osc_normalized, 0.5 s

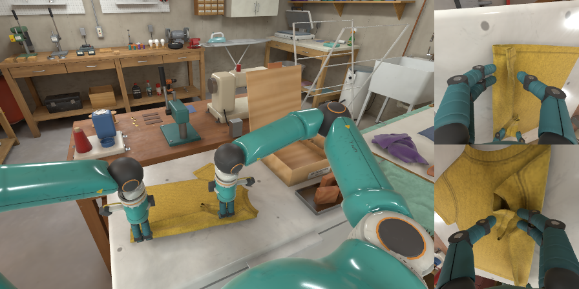R 450 -87 888, 30 -6 -95, -94 18 -30, 35, tips 0 -26 146, 12 25 147, -12 25 146. L 464 144 893, 24 -4 -97, 96 -17 24, 35, tips 0 26 145, 12 -25 146, -12 -25 147. Base. Camera -8 133 1424, 77 -35 -53, -41 -91 0

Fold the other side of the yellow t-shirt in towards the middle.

[0.224, -0.039, -0.019, -0.013, -0.067, 0.000, 0.45, 0.000, 0.000, 0.000, 0.000, 0.000, 0.000, 0.000, 0.000, 0.000, 0.088, -0.004, -0.041, -0.019, -0.144, 0.001, 0.45, 0.000, 0.000, 0.000, 0.000, 0.000, 0.000, 0.000, 0.000, 0.000, 0.000, 0.000, 0.000]
